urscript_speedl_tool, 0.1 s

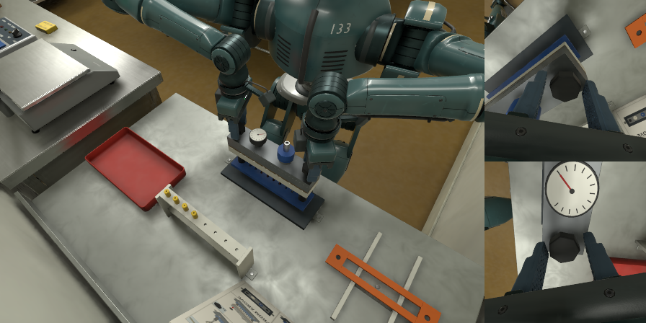R -41 532 494, 0 100 0, -34 0 -94, 44. L 123 533 364, 0 100 0, 2 0 -100, 45. Base. Camera 730, -5 81 59, 100 6 0

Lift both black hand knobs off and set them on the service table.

speedl(in_tool([0.005, -0.006, -0.003, -0.01, 0.01, 2.24]), a=5) # right
rq_move(152) # right
speedl(in_tool([0.001, 0.004, -0.003, 0.03, -0.02, 2.22]), a=5) # left
rq_move(152) # left
set_base([0.000, 0.000, 0.00])
